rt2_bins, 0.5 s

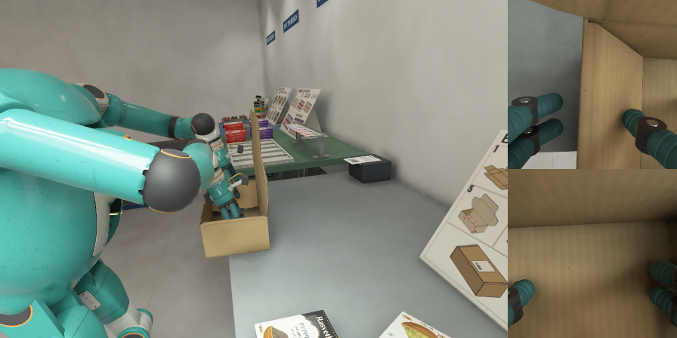R 449 -33 821, 38 -7 -92, -9 -100 4, 93, tips 0 -56 145, 12 54 146, -12 54 146. L 454 141 864, 33 -6 -94, -8 -100 4, 48, tips 0 33 146, 12 -32 147, -12 -32 147. Base. Camera 403 -734 1197, 12 95 -29, 98 -16 -9

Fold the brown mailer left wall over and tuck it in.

0 128 128 128 128 128 128 63 128 129 128 128 128 128 128 128 128 132 133 112 132 117 130 161 128 128 127 128 128 128 128 128 128 128 128 128
